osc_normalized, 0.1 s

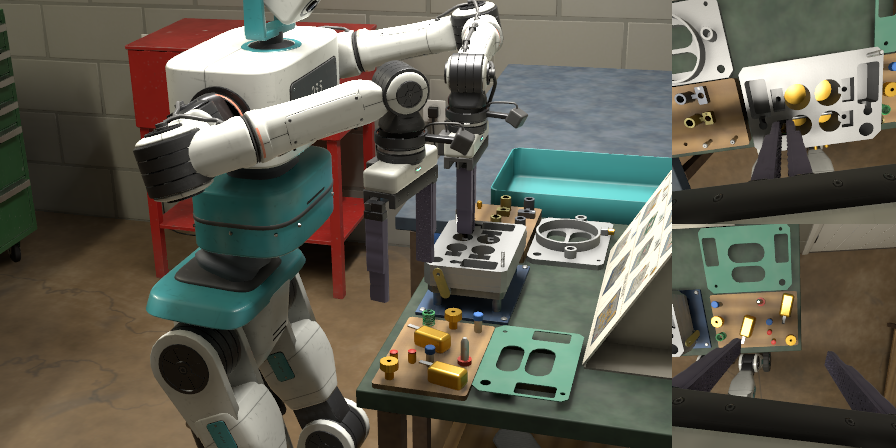R 411 -352 169, 0 0 -100, -15 -99 0, 128. L 407 1 99, 0 0 -100, 4 -100 0, 9. Base. Camera 826 -1628 794, -34 86 -38, 93 36 -4

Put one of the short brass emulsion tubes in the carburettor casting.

[0.000, 0.000, 0.000, 0.000, 0.000, 0.000, -1.00, 0.000, 0.000, 0.000, 0.000, 0.000, 0.000, 0.63, 0.000, 0.000, 0.000]
